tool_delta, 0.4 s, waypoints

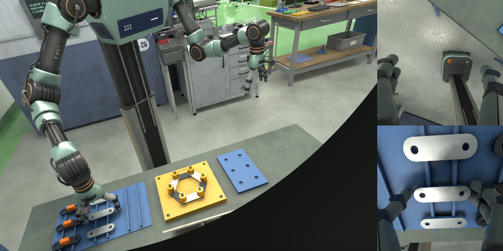R -399 658 453, 0 100 0, -96 0 -29, 95, tips 0 -57 146, 12 56 147, -12 55 146. L 240 470 916, 0 100 0, -67 0 -74, 126, tips 0 75 145, 12 -74 147, -12 -74 147. Base. Camera 680, -8 58 81, 99 14 0

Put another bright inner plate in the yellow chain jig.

R500500500500500499488t500505501i500494500m500492500 L500500500500500500500 B500500500
